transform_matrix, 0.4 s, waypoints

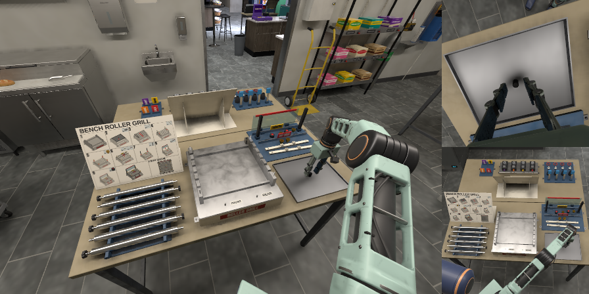R 701 -1 37, -1 1 -100, -65 76 1, 45. Base. Head 25 43. Camera -5 171 725, 66 31 -68, 43 -90 0
matrix: -0.757 -0.653 -0.005 0.701 -0.653 0.757 0.006 -0.001 0.000 0.008 -1.000 0.037; gripper: 0.045
base: 0.000 0.000 0.000
head: 0.443 0.750

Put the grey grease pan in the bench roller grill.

matrix: -0.757 -0.653 -0.001 0.701 -0.653 0.757 0.005 -0.001 -0.003 0.005 -1.000 0.020; gripper: 0.046
